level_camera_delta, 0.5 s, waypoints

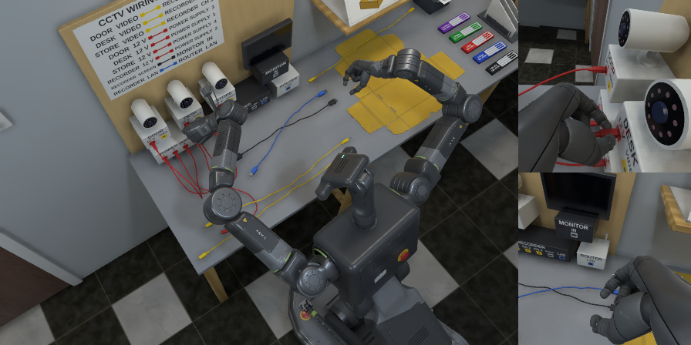R 266 1191 918, -42 88 -21, -44 0 90, 14, tips 14 27 124, 15 67 125, 7 44 74, -10 40 66, -21 39 59. L -280 1277 828, -41 72 56, 73 -11 68, 0, tips 14 -38 123, 16 -59 125, 7 -45 63, -10 -43 56, -22 -42 51. Base. Camera 2246, -3 89 45, 100 3 0

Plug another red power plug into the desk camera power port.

R500500500500500500499t500500500i500500500m500500500r500500500l499501500 L498500501500501501503t500503500i499496500m500500501r500500500l500500500 B500500500
